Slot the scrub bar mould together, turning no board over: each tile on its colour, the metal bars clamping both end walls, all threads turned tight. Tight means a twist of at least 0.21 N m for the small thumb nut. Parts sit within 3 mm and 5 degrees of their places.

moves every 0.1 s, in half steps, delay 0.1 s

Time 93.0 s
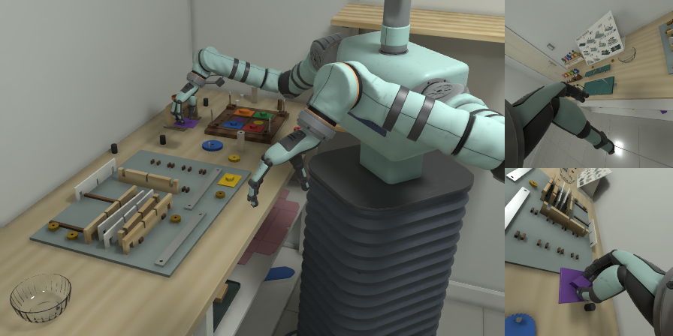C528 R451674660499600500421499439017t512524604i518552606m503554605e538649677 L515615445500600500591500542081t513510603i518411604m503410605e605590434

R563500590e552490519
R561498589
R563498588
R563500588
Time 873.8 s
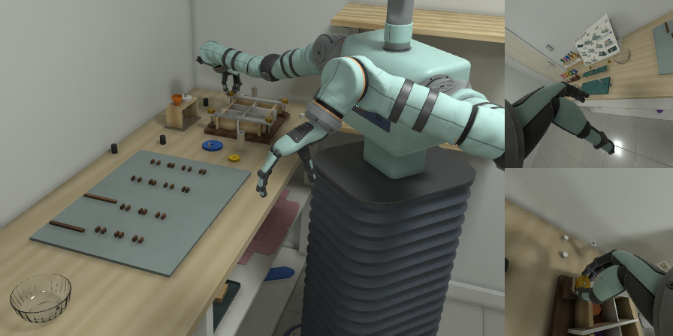C528 R483683747500600500577500563020t512523604i520555604m505556605e521637682 L519615453500600500591500542081t513510603i518411604m503410605e609590442

R503496497500474500500t500501500i500499500m500499500
R503496497500454500500t500499500i500501500m500501500
R503496497500434500500t499498500m500502500e582536523
R504496498500422500500t499498500i500502500m500502500
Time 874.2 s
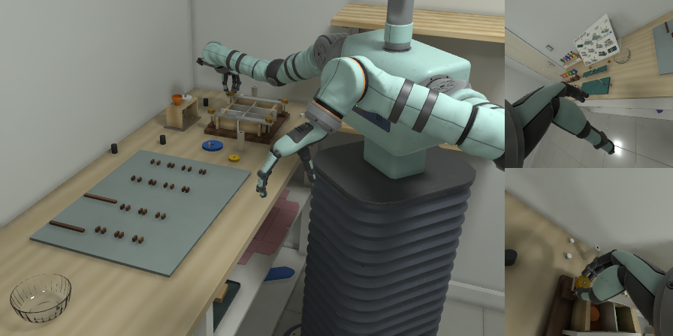C528 R483683747500600501558499582023t513521604i520557605m505557605e534645685 L519615452500600500591500542081t513510603i518411604m503410605e609590442

R504496498499418502500t499498500i500502500m500502500
R503498500497418500500
R501498498497418500500
R501496498499422502500t500498500
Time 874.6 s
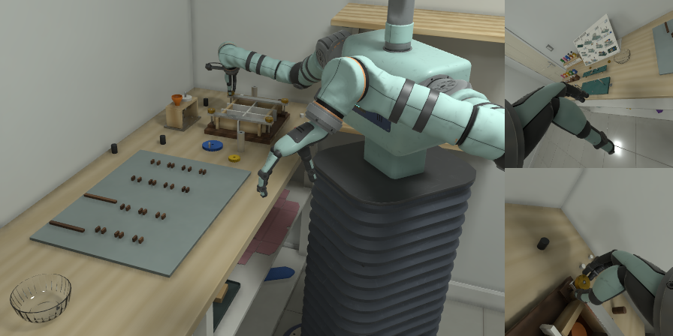C528 R483683746501600500499500600027t512519604i520559605m505559605e553645691 L519615452500600500591500542081t513510603i518411604m503410605e609590442

R503496500500428503500m500501500
R503496503500448503500
R503496503499476502500
hold
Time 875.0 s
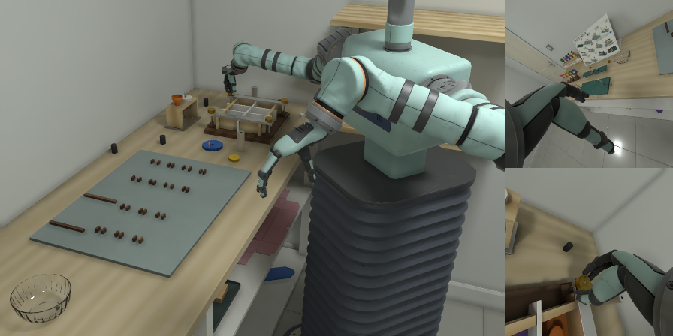C528 R483683746500600501455500589029t512518604i520560605m505560605e561642693 L519615452500600500591500542081t513510603i518411604m503410605e609590442

Ri500501500
hold
hold
hold
